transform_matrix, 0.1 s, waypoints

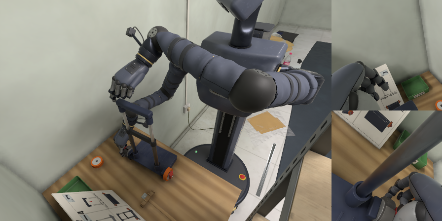R 435 -333 785, 0 0 -100, 100 2 0, 34, tips 14 14 124, 16 79 126, 6 45 63, -10 42 56, -22 42 51. L 435 -247 1180, 17 -31 -94, -98 1 -18, 29, tips 15 -16 125, 15 -77 125, 6 -44 74, -10 -40 66, -21 -39 60. Base. Camera 715 182 1545, -56 -47 -68, -60 80 -6
right matrix: -0.016 1.000 -0.005 0.435 1.000 0.016 0.000 -0.333 0.000 -0.005 -1.000 0.785; gripper: 0.034; thumb: 0.014 0.014 0.124; index: 0.016 0.079 0.126; middle: 0.006 0.045 0.063; ring: -0.010 0.042 0.056; little: -0.022 0.042 0.051
left matrix: -0.062 -0.984 0.167 0.435 -0.951 0.007 -0.310 -0.247 0.304 -0.178 -0.936 1.180; gripper: 0.029; thumb: 0.015 -0.016 0.125; index: 0.015 -0.077 0.125; middle: 0.006 -0.044 0.074; ring: -0.010 -0.040 0.066; little: -0.021 -0.039 0.060
base: 0.000 0.000 0.000

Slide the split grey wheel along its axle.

right matrix: -0.016 1.000 -0.005 0.436 1.000 0.016 0.000 -0.332 0.000 -0.005 -1.000 0.785; gripper: 0.037; thumb: 0.013 0.010 0.124; index: 0.016 0.083 0.126; ring: -0.010 0.043 0.056; little: -0.021 0.041 0.052
left matrix: -0.062 -0.984 0.166 0.434 -0.951 0.007 -0.311 -0.248 0.305 -0.177 -0.936 1.180; thumb: 0.015 -0.017 0.125; middle: 0.006 -0.044 0.075; little: -0.021 -0.040 0.060
